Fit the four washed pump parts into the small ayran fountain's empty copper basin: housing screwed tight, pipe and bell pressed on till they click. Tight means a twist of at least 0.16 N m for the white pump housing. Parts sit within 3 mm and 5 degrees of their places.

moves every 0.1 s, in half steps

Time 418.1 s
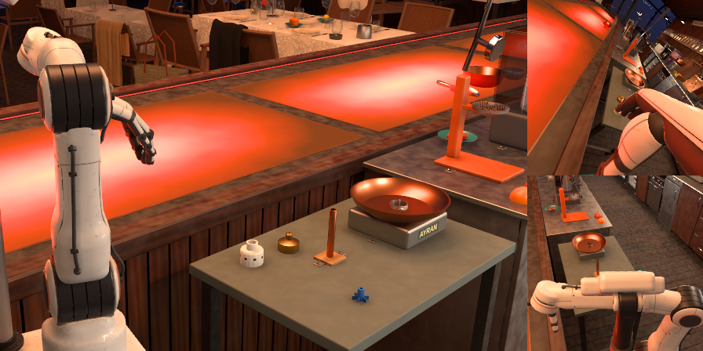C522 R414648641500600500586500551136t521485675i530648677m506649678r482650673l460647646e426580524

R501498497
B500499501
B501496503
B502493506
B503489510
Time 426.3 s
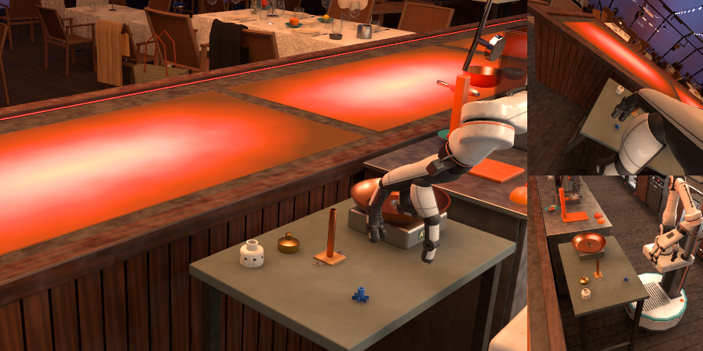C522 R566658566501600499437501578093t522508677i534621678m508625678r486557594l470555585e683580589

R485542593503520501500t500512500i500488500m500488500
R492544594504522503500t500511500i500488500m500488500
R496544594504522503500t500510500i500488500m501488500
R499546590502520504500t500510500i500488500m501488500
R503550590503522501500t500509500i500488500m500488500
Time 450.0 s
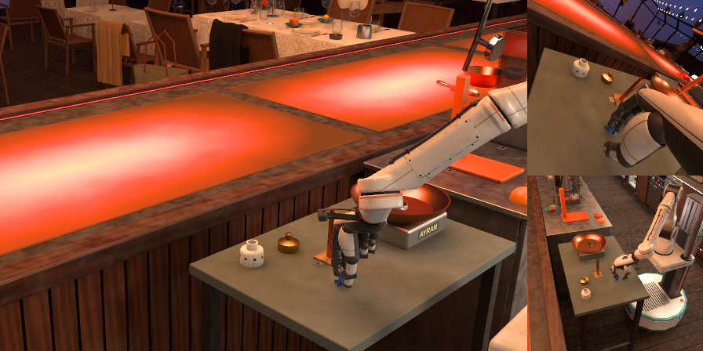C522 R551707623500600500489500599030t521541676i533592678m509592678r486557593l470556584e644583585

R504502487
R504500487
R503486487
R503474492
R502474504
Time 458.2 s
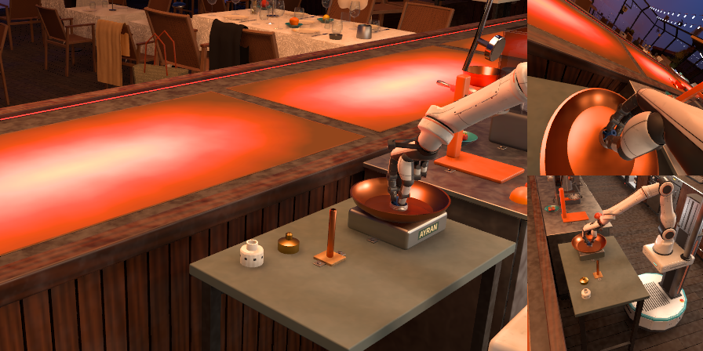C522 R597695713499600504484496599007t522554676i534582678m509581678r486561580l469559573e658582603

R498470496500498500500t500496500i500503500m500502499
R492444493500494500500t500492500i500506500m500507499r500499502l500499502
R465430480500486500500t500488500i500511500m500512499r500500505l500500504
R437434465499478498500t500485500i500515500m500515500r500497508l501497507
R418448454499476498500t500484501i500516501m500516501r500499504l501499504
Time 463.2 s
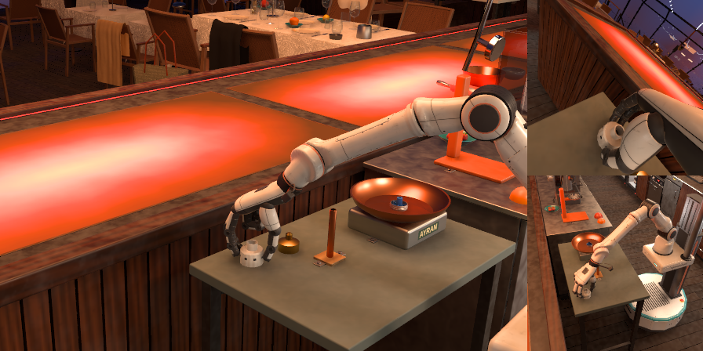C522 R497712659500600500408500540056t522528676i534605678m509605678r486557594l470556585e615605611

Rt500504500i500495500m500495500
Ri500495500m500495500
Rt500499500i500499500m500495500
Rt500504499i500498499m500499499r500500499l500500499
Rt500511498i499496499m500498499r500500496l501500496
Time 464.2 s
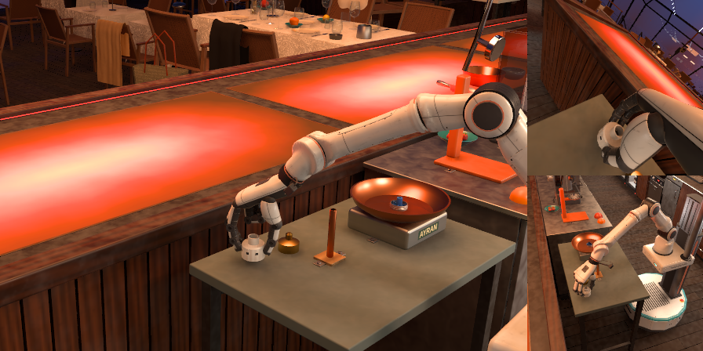C522 R498706660500600500407500536050t521530676i534601678m509601677r486557586l470557578e616603610

R543418523500474500500r500501496l500501497
R564422533500468500500
R579428541498466501500r499501497l500501497
R586440546497466499500
R592448548497466499500t501515497r499502498l500501498
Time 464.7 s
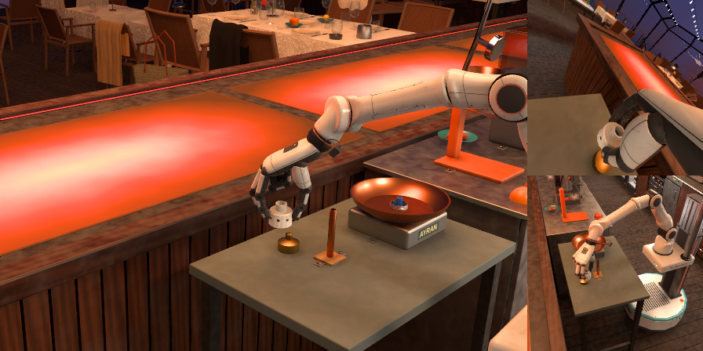C522 R516688670499600501400499507050t521530676i534601678m509601677r486558581l469559573e629595613

R595454550497466499500
R595460550499466498500
R596464552498466496500r500502499
R598470551498466496500
R598474551496466497500
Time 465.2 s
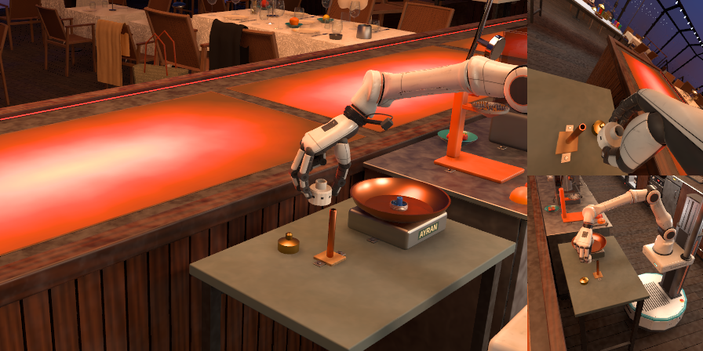C522 R542679683498600502403499475050t521530676i534601678m509601677r486561580l469559573e640593618

R598478551498466496500
R599482553498468496500
R601486552497468495500
R601488554497466495500
R601494552498466496500
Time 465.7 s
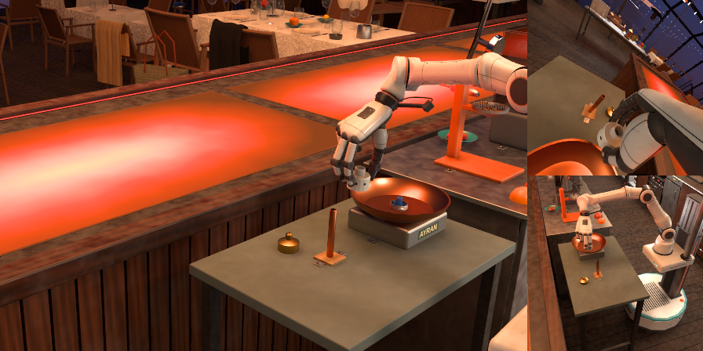C522 R568674697498600501415499447050t521530676i534601678m509601677r486561580l469559572e645596628

R601502554498466496500
R601510554497466495500
R597522549497466495500
R592538548497466495500
R574548539498472496500
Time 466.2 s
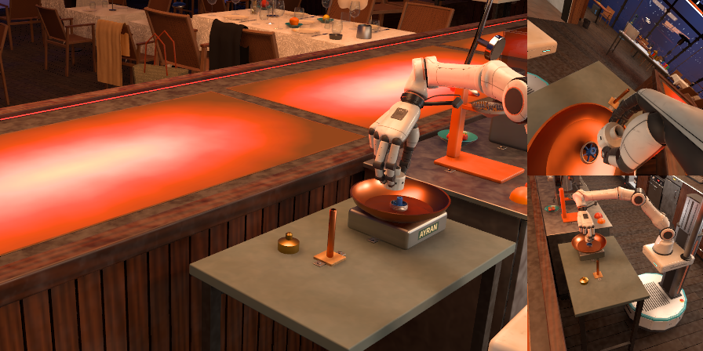C522 R593680711498600500436499423050t521530676i534601678m509601677r486561580l469559572e648605642

R545554522500484496500
R522542507500492496500
R507520501
hold
R501498497
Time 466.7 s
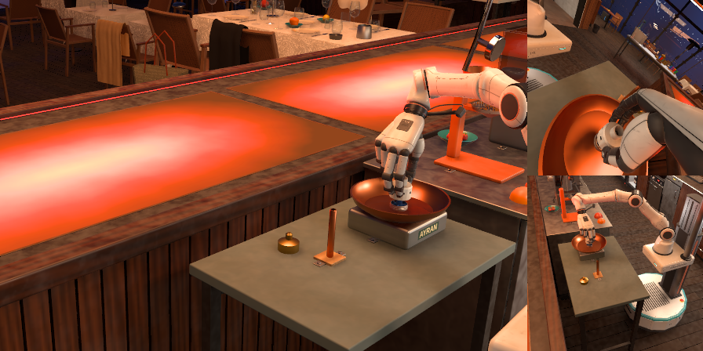C522 R597687713499600500441500420050t521530676i534601678m509601677r486561580l469559572e649610647

hold
R501504497499500498500
R500516500496500497500
R501524502495500496500
R501522502
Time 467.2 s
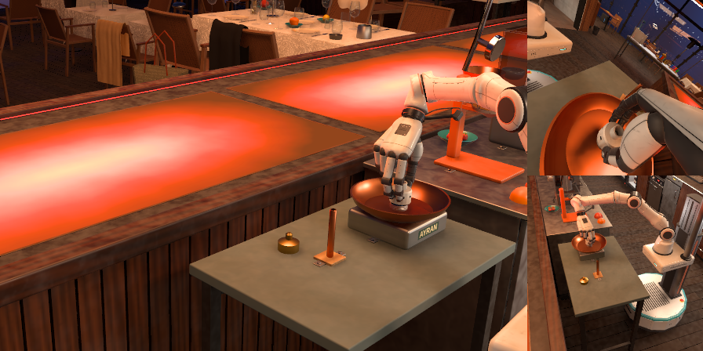C522 R598691714502600498441499420050t521530676i534601678m509601677r486561580l469559572e648612649

R499518498500500500500
R501516497
R501514497500514500500
R502506499502542499500
R504500498502564499500t503514498i499492498m500494499
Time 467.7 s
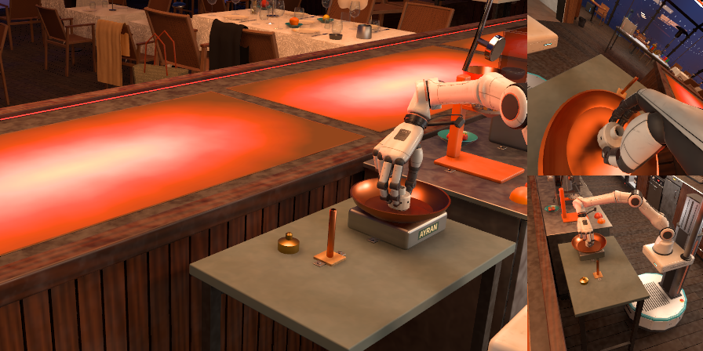C522 R597694713503600497426500433050t521530676i534601678m509601677r486561580l469559572e649610647

R504500498503576501500
R504500500504580500500
R504500498504582500500
R504500498504582500500
R505500497504582500500
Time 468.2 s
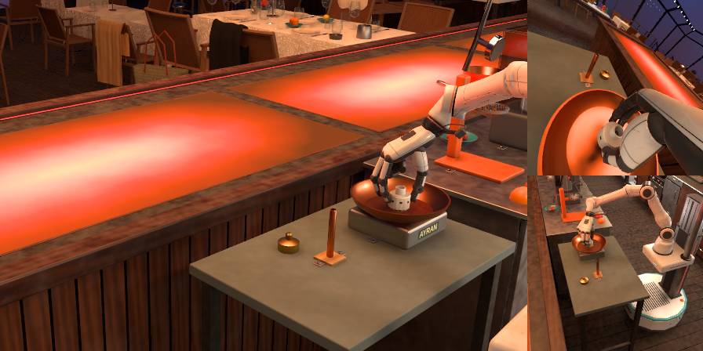C522 R597694713502600496400502502050t522530677i534601678m509601678r486561580l469559572e657594630

R505500497506576499500
R505500497506570499500
R504500498504564500500
R504500498504556498500
R504500498504550498500
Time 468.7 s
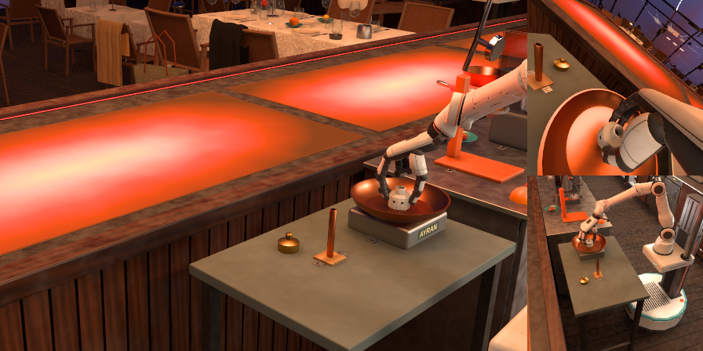C522 R597695713500600497419502559050t523530677i534602678m509601678r486561580l469559572e660585614

R504500498504544498500
R504500498503538496500
R504500498501534497500
R504500498501530497500
R504500498501528497500
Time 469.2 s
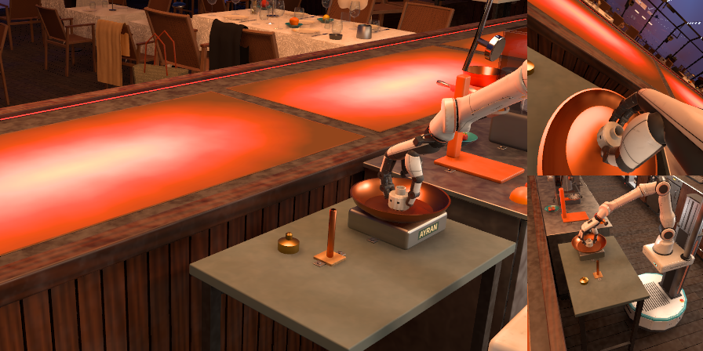C522 R597695713500600498443502582050t523530677i534602678m509601678r486561580l469559572e660583607

R504500498501526497500
R504500498501526497500t499514497
R504500498501526497500
R502500499499526498500
R502500499500528500500
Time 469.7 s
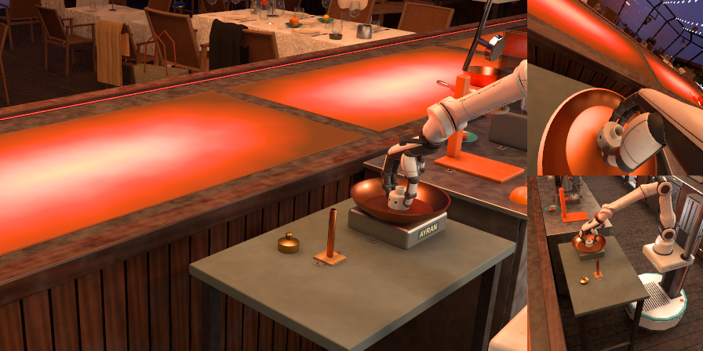C522 R597695713500600499465501594050t523530676i534602678m509601678r486561580l469559572e659583605

R504500498500532500500
R503500496499536498500
R502502499499540498500
R502502499501550497500
R504500498501564497500
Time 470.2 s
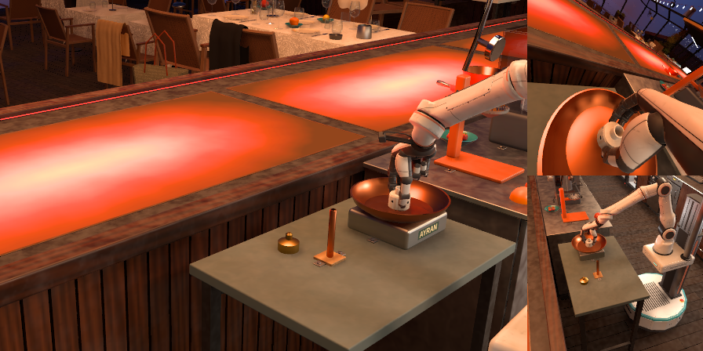C522 R597695713500600499504501600050t522530676i534601678m509601678r486561580l469559572e656583605

R504502498499576498500
R502502499499582498500
R501502497498586496500
R501502497498586496500
R502502499499586498500
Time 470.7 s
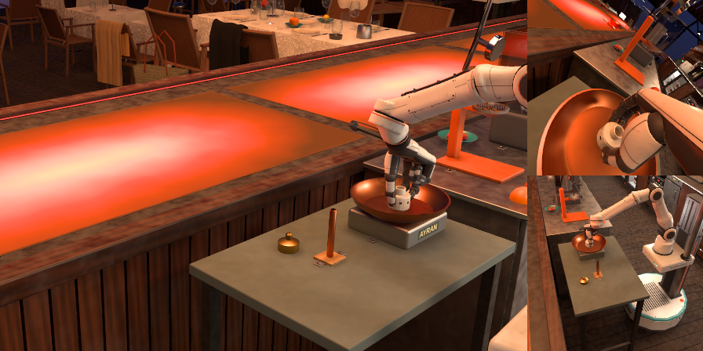C522 R597695714500600501574499568050t522529676i534601678m509600678r486561580l469559572e643590615

R503502496497588499500
R503502496497588499500
R502502499497588499500
R502502499496586502500
R503502496496586502500
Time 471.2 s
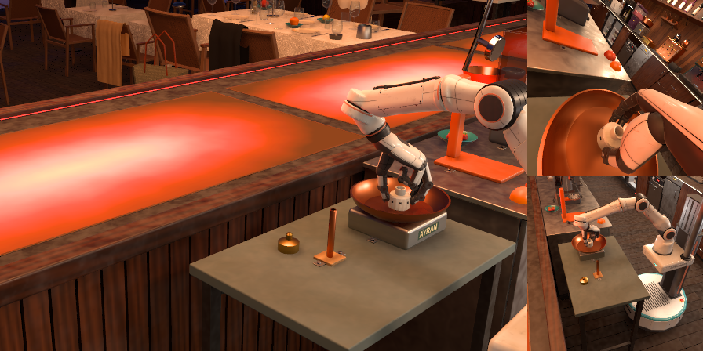C522 R597694714500600501600500492050t521529676i534600678m509600678r486561580l469559572e630606632

R503502496496584502500
R501502497496586502500
R502502499497568504500
R502502499497536504500
R501502497
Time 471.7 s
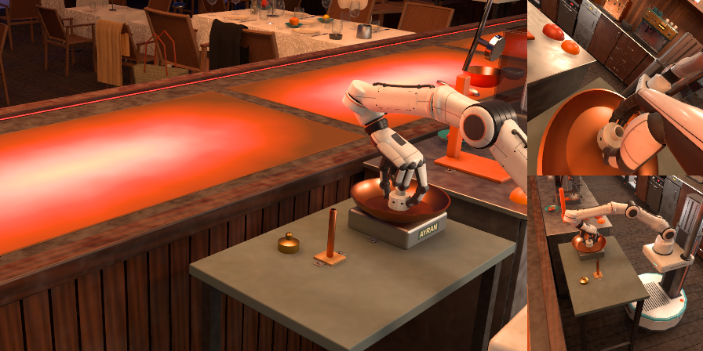C522 R598695714501600501580500440050t520529676i533600678m509600678r486561580l469559572e627621645

hold
Ri500494499
Rt501509499i500497499m500497499
Rt500501500i500499500m500499500
Rt500499500i499501500m500501500
Rt500499500i500502500m500502500
Rt500499500i500502500m500503500
Rt500498500i500503500m500503500
